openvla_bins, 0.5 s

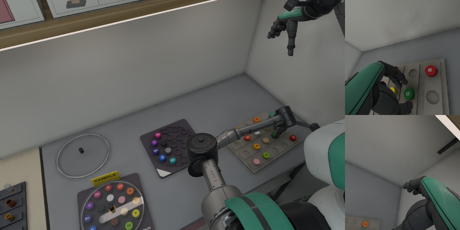R 366 -243 751, 3 68 73, -24 -71 67, 96, tips 15 -12 123, 21 106 124, 4 106 125, -13 107 122, -28 104 102. L 455 75 966, 2 68 73, -43 67 -60, 34, tips 15 -22 124, 24 -71 125, 6 -71 125, -10 -40 66, -21 -39 59. Base. Camera 821, -3 -68 -73

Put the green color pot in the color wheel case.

128 128 128 128 128 128 255 128 128 128 128 128 128 128 128 128 128 128 128 128 128 128 129 138 140 128 128 128 83 128 126 128 128 130 128 128 129 128 128 128 128 128 128 128 128 128 128
